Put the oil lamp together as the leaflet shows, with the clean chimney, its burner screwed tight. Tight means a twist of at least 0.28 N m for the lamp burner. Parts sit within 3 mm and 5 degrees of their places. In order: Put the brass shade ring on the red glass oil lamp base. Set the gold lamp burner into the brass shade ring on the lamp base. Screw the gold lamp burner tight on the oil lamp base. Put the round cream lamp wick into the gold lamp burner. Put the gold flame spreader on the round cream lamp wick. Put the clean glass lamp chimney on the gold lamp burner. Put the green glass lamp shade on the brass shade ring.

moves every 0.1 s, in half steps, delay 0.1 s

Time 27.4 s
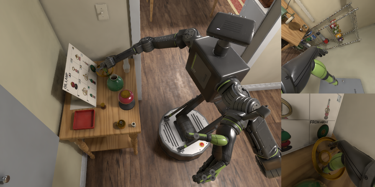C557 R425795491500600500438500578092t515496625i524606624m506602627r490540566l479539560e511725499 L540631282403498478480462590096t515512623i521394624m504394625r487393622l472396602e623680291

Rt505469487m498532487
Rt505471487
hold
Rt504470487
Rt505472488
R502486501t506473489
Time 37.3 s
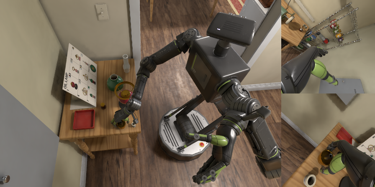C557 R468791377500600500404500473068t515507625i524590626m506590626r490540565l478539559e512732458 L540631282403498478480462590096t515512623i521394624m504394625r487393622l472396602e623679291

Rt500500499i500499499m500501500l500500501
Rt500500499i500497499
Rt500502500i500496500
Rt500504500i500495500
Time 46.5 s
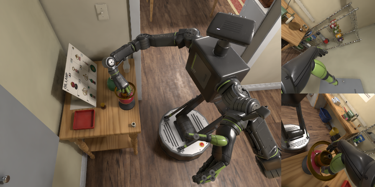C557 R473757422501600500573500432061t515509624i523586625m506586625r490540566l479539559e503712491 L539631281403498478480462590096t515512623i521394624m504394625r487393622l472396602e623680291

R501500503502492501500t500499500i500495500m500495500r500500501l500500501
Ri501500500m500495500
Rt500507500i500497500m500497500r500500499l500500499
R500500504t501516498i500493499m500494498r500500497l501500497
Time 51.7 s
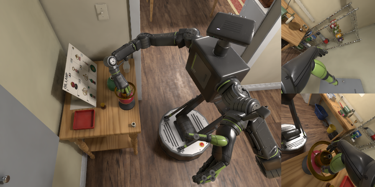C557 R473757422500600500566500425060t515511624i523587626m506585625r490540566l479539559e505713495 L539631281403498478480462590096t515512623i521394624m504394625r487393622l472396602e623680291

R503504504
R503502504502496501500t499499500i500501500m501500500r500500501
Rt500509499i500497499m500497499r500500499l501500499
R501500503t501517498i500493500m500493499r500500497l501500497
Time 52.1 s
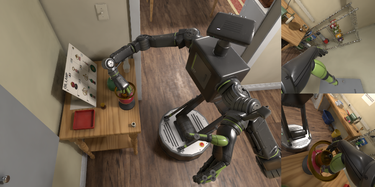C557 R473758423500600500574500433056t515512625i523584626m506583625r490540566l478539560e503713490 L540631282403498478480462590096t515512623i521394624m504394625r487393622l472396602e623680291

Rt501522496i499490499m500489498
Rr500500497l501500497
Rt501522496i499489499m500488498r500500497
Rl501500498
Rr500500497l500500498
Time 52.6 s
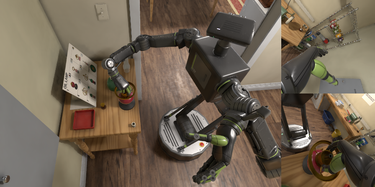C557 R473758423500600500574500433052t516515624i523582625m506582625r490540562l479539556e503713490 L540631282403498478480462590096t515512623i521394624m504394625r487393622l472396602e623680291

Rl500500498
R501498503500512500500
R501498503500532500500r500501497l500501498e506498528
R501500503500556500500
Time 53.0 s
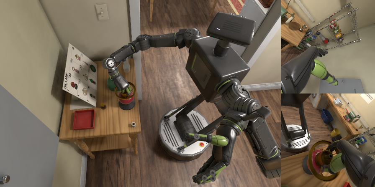C557 R473758423501600501566500425052t515515624i524582625m506582625r490540559l479540553e504713493 L540631281403498478480462590096t515512623i521394624m504394625r487393622l472396602e623680291

R501500503499582502500
R501500503501594503500
R501500503499596502500r499501499l500501499
R499500502499592502500
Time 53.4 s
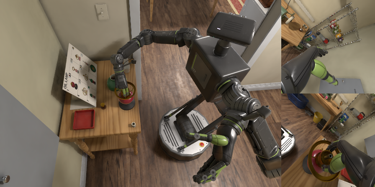C557 R473758423500600501506501400052t516515624i524582625m506582625r490541557l479540552e511714508 L540631282403498478480462590096t515512623i521394624m504394625r487393622l472396602e623680291

R499500502500588500500
R499500502500586500500r500502499l500501500
R499500502500586500500
R499500502500588500500
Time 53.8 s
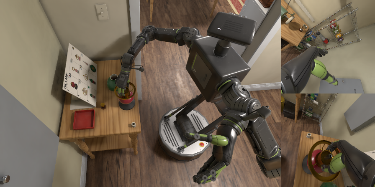C557 R474758423501600501451501413052t516514624i524581625m507582625r490542556l478542551e514713514 L540631282403498478480462590096t515512623i521394624m504394625r487393622l472396602e623680291

R500500500502592501500
R498500499501598503500
R498500499501600503500
R497500501502600501500
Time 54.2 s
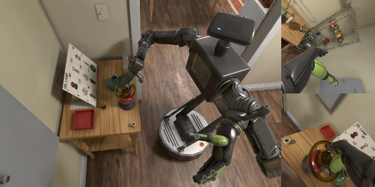C557 R474758422500600500406500465052t515514624i524581625m506581625r490543556l478542551e513718508 L540631282403498478480462590096t515512623i521394624m504394625r487393622l472396602e623680291

R497500501500584500500
R499500502502558501500t502521497i499492499m500491498
R499500502503534499500t502510499i500497500m500496499
Rt501500500i500501500m500501500
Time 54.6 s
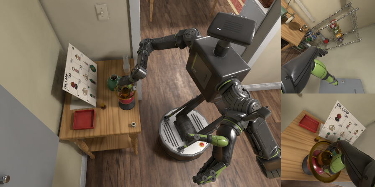C557 R474758422500600500402500518052t514513624i524580625m506581625r490543556l478542551e509724494 L540631281403498478480462590096t515512623i521394624m504394625r487393622l472396602e623679291

Rt501498500i500503500m500503500
Rt501496500i500505500m500505500
Rt501493500i500508500m500508500r500499502l500499501
R503498504500500500500t501493500i500506500m500505500r500498506l501498505
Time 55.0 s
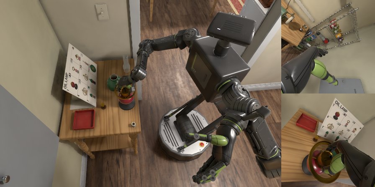C557 R473758422500600500402500521061t515509624i524584625m506585625r490543556l478542551e509725492 L540631282403498478480462590096t515512623i521394624m504394625r487393622l472396602e623679291

Rt500496500i500503500r500499504l500499503
Rr500497504l501499505
R501494503500486500500t500501500r500498504l501499504
R501488503500464500500
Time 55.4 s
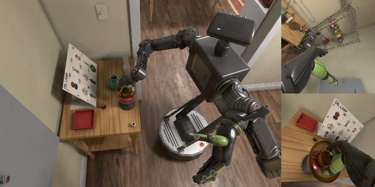C557 R473758422500600500402500520070t515504624i524589625m506589625r490540562l478540556e509725492 L540631282403498478480462590096t515512623i521394624m504394625r487393622l472396602e623680291

R500486504500438500500l500500502
R500488504499414497500r500500502l500500501e515466575
R502492505499404497500r500501502e518462577
R501496503498402499500e520466565
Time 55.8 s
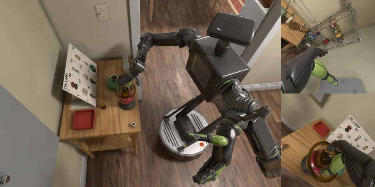C557 R473756422501600501408501460069t515505624i524589625m506589625r490540565l479539559e512718507 L540631282403498478480462590096t515512623i521394624m504394625r487393622l472396602e623680291

R501498503498404499500
R499496502498410499500e507468531
R499498502498412499500
R499496502496412498500
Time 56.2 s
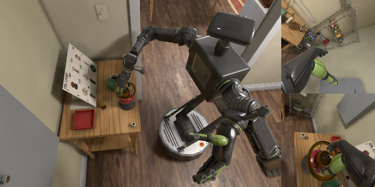C557 R473756423500600502449502414069t515505624i524589625m506589625r490540566l479539559e514713513 L540631282403498478480462590096t515512623i521394624m504394625r487393622l472396602e623679291

R499498502496414498500
R499498502498410499500
R502498501498406499500t500501500
R503500499498404499500t500507500i500497500m500497500r500500499
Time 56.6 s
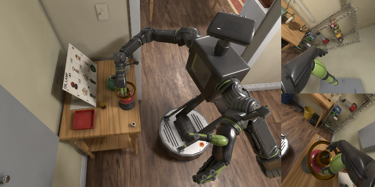C557 R473756423500600501513501401069t515505624i524589625m506589625r490540566l479539559e510712509 L540631282403498478480462590096t515512623i521394624m504394625r487393622l472396602e623679291

R503504499500406500500t500503500r499500500
R502508501500426500500t500508500i500496500m500496500r500500499
R502510501500450500500t500504500i500496500m500496500r500500501
R503508504500474500500t500504500i500495500m500495500
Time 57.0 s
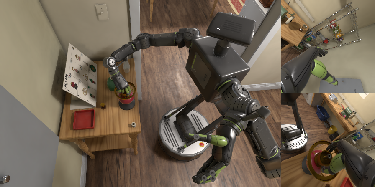C557 R473758422501600500568500426059t515511624i524585625m506585625r490540566l479539559e504713493 L539631281403498478480462590096t515512623i521394624m504394625r487393622l472396602e623679291

Rt500499500i500495500m500495500
Ri500500499m500495500
Rt500504500i500498500m500499500r500500499
Rt501513499i499494500m500495499r500500497l500500498
Rt501521497i499490500m500491498
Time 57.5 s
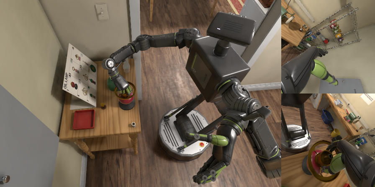C557 R473758422501600500573500432056t515511624i524583625m506581625r490540566l479539559e503713490 L540631282403498478480462590096t515512623i521394624m504394625r487393622l472396602e623679291

Rt501521497i499489499m500489498r500500497l501500497
R501498503t501522496i499487498m500488497r500500497
Rr500500497l501501498
Ri499488499r500500497l501501498
Rr500500497l500500498
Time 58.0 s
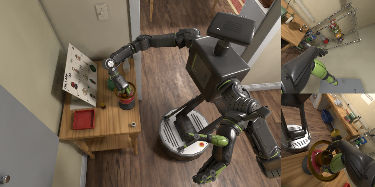C557 R473759422501600500573500431052t515514624i524581625m506580625r490540561l479540555e503713490 L540631281403498478480462590096t515512623i521394624m504394625r487393622l472396602e623679291

Rl500500498
R501498503500504500500m500488498r500501497l500500498
R501498503500520500500
R500498504501542503500l500501498e510500541
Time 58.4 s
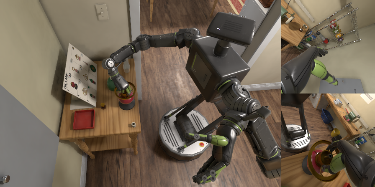C557 R473759422501600500571500429052t515514624i524581625m506581625r490540558l479540553e504713490 L540631281403498478480462590096t515512623i521394624m504394625r487393622l472396602e623679291

R500500504501570503500
R499500506500590500500t502521496r500501499
R499498506500598500500
R499500506501596503500
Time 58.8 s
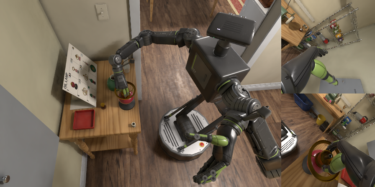C557 R473758423501600501523501403052t515514624i524582625m506581625r490541557l478541551e508714503 L540631282403498478480462590096t515512623i521394624m504394625r487393622l472396602e623680291

R499500506501592503500r499501499l500501500
R499500506499588502500
R499500506499586502500
R501500507502586501500
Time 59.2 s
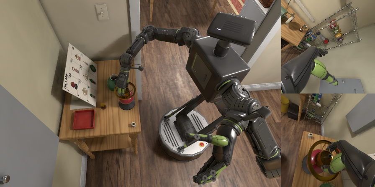C557 R473759423501600500457500410052t516514624i524582625m507580625r490542556l478542551e514713514 L540631281403498478480462590096t515512623i521394624m504394625r487393622l472396602e623680291

R502500505502588501500
R502500505502594501500
R502500505500600500500
R503500504500600500500
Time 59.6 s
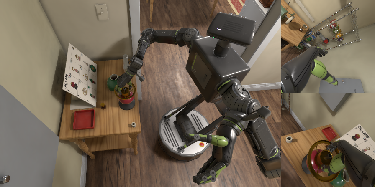C557 R474759423501600500409501458052t517514624i524582625m507580625r490542556l478542551e513717511 L540631281403498478480462590096t515512623i521394624m504394625r487393622l472396602e623680291

R503500504502594501500
R503500504502572501500
R503498504502546501500t500515498i499492499m500493498
R502498505503522499500t500504500i500498500m500499500
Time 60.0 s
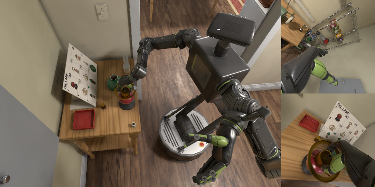C557 R474759423500600500402500518052t516513624i524581626m506580625r490542556l478542551e509724496 L540632281403498478480462590096t515512623i521394624m504394625r487393622l472396602e623680291

Rt500499500i500502500m500502500
R500500504500500500500t500497500i500504500m500504500
R501500503t500494500i500507500m500507500r500500501l500500501
Rt499492500i499507500m500507500r500500503l501498503
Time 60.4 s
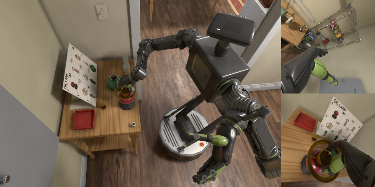C557 R474759423500600501403500523058t517510624i525584626m507583625r490542556l478542551e509724493 L540631282403498478480462590096t515512623i521394624m504394625r487393622l472396602e623680291

Rt499494500i499503500r500499504l501497504
Rt499498500r500498506l500499504
R502496501500492500500r500500504l500500502
R501490503500470500500r500500504l500500502
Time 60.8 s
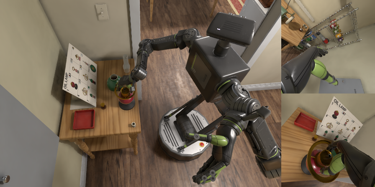C557 R474759423500600501403500522070t516504624i524589626m507589625r490541562l478540555e509725493 L540631281403498478480462590096t515512623i521394624m504394625r487393622l472396602e623680291

R499486502498444499500
R498486504499416497500r500500502l500500502e515464575
R501490503499398497500r500500502e521460581
R501494503498396499500l501500502e522462570
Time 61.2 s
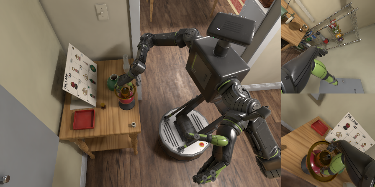C557 R473757423501600501404501473069t516504624i524589626m507589625r490541565l478540558e510720503 L540631282403498478480462590096t515512623i521394624m504394625r487393622l472396602e623680291

R501496503498400499500r500499501e515462553
R499496502498408499500
R500498500496412498500l500499501
R502498501496414498500
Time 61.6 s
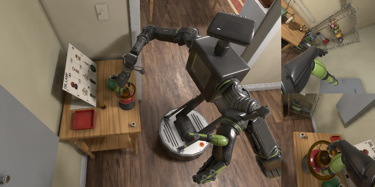C557 R473756423501600502447502415069t516504624i524589626m507589625r490540566l479540559e513712514 L540631282403498478480462590096t515512623i521394624m504394625r487393622l472396602e623680291

R501498503498414499500
R502496501498414499500
R502500501498406499500t500504500i500499500m500499500
R502504501498394499500t500511500i500496500m500495499r500500498l501501498
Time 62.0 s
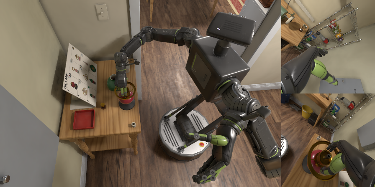C557 R473756423501600501509501400069t516505624i524589626m507589625r490540566l478539560e511712510 L540631282403498478480462590096t515512623i521394624m504394625r487393622l472396602e623680291

R501506498498402499500t500504500i500499500m500498500r500500499l501500500
R503508499500428500500t500511500i500494500m500493500r500501498l501500498e475496432
R504508502500458500500t499504500i500496500r500500501l500500501e484494458
R503504504500482500500t499499500i500496500e494498481
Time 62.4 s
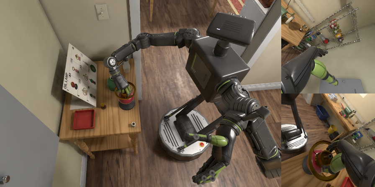C557 R473758423501600500566500425055t516513625i524584626m507583625r490540565l479539558e504713494 L539631281403498478480462590096t515512623i521394624m504394625r487393622l472396602e623680291

Ri500499500m500501500
Rt500508499i500497499m500497499
Rt501517498i499493499m500492498r500500497l500500497
Rt501523496i499490499m500489498l501500497
Rt501521497r500500497
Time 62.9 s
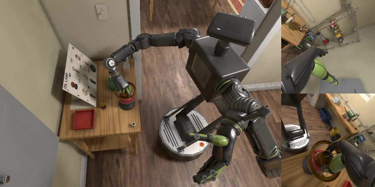C557 R473759423501600500569500428053t515514624i524582625m507582625r490540564l478539558e504712492 L540631282403498478480462590096t515512623i521394624m504394625r487393622l472396602e623680291

Rt501522496i499488499m499487498r500500497l501501498
Rl501500498
Rr500500497l500500498
Ri499489499m500488498r500500497l500500498
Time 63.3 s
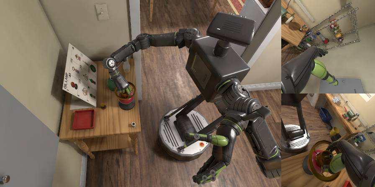C557 R473759423501600500569500428052t515514624i524581625m506582625r490540561l479540555e504712492 L540631282403498478480462590096t515512623i521394624m504394625r487393622l472396602e623680291

R499498502500512500500
R499498502500530500500r500501497l500501498
R500500504499554502500
R500500504501578503500
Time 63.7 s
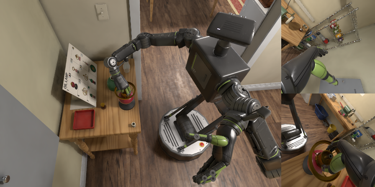C557 R473759423501600500552500414052t516515624i524581625m506582625r490541557l478541552e506713498 L540631281403498478480462590096t515512623i521394624m504394625r487393622l472396602e623680291

R497500505501592503500t500522496r500501499l500501499e531492575
R497500505499594502500
R497500505499592502500
R499500506500588500500r499502499
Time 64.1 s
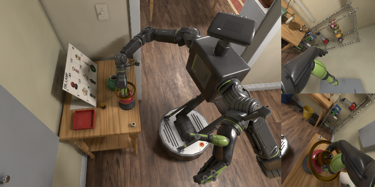C557 R474759423500600501494501400052t516515624i524581625m507582625r490541557l478541552e511712510 L540631282403497478480462590096t515512623i521394624m504394625r487393622l472396602e623680291

R499500506500586500500e516506522
R498500508501586503500
R498500508501588503500
R498500508502592501500
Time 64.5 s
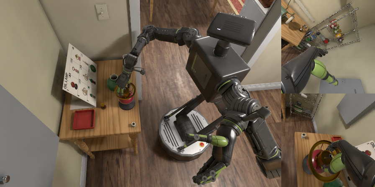C557 R474759423501600500429500430052t516515624i524581625m507582625r490543556l478542551e514714514 L540631281403498478480462590096t515512623i521394624m504394625r487393622l472396602e623680291

R498500508502596501500
R499500506502600501500
R501500507502596501500
R501500507502574501500
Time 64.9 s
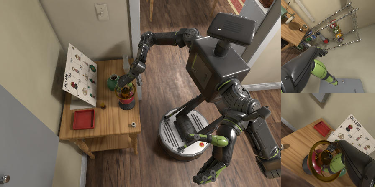C557 R474759422501600499401501485052t517514624i524581625m507582625r490543556l478542551e511719505 L540631281403498478480462590096t515512623i521394624m504394625r487393622l472396602e623680291

R501500507503552499500t498517497i499491499m500490498
R503500508503528499500t499507500i500497500m500496500
Rt500499500i500501500m500501500
R503500508t500498500i500503500m500503500
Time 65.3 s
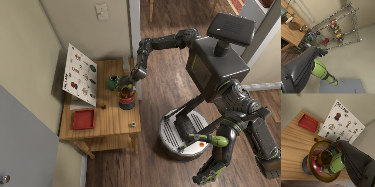C557 R474759422500600499402500518053t517513624i525581625m507582625r490543556l478542551e509724495 L540632281403498478480462590096t515512623i521394624m504394625r487393622l472396602e623679291

Rt499496500i499505500m500505500
Rt498492500i499508500m500508500r500499502l500499503
Ri499505500m499504500r500498506
Rt499496500i500502500r500499504
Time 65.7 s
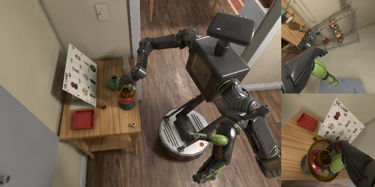C557 R474759424500600500402500518067t516507625i524589625m507588625r490542557l478541553e509724495 L540631282403498478480462590096t515512623i521394624m504394625r487393622l472396602e623680291

R502498501500498500500r501497504l501498503
R501492503500478500500r501498504l501499503
R501486503500454500500e504476543
R498486504500424500500r500500502l500500502e512466567
